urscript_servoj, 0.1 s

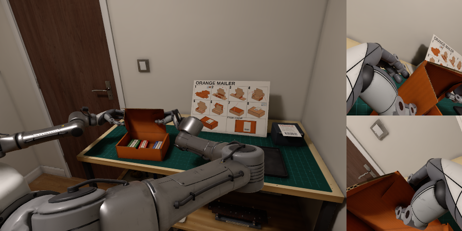R joints 63 54 -74 89 42 5 112, 778 -78 997, 1 95 -31, 99 2 10, 6, tips 17 40 132, 24 62 133, 6 62 134, -11 66 131. L joints 51 53 -54 99 64 -12 82, 756 91 996, 5 -95 -31, -100 -2 -10, 48, tips 13 -19 134, 25 -82 135, 6 -83 135, -11 -83 132. Torso joints 656. Base. Camera -43 -444 1419, 86 30 -41, 29 -95 -7
servoj([1.1074, 0.9376, -1.2978, 1.5598, 0.7359, 0.0821, 1.9483]) # right
rq_move(241) # right
set_thumb([0.017, 0.040, 0.132]) # right
set_index([0.024, 0.062, 0.133]) # right
set_middle([0.006, 0.062, 0.134]) # right
set_ring([-0.011, 0.066, 0.131]) # right
servoj([0.8986, 0.9221, -0.9385, 1.7281, 1.1125, -0.2075, 1.4394]) # left
rq_move(138) # left
set_thumb([0.013, -0.019, 0.134]) # left
set_index([0.025, -0.082, 0.135]) # left
set_middle([0.006, -0.083, 0.135]) # left
set_ring([-0.011, -0.083, 0.132]) # left
set_torso([0.656])
set_base([0.000, 0.000, 0.0000])

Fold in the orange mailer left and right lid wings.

rq_move(255) # right
set_thumb([0.011, 0.046, 0.129]) # right
set_index([0.024, 0.058, 0.132]) # right
set_middle([0.006, 0.061, 0.133]) # right
set_ring([-0.011, 0.064, 0.130]) # right
servoj([0.8708, 0.9001, -0.8992, 1.7372, 1.0574, -0.2402, 1.4685]) # left
rq_move(149) # left
set_thumb([0.014, -0.023, 0.134]) # left
set_index([0.025, -0.079, 0.135]) # left
set_middle([0.006, -0.080, 0.135]) # left
set_ring([-0.011, -0.079, 0.132]) # left
set_base([0.000, 0.000, 0.0001])
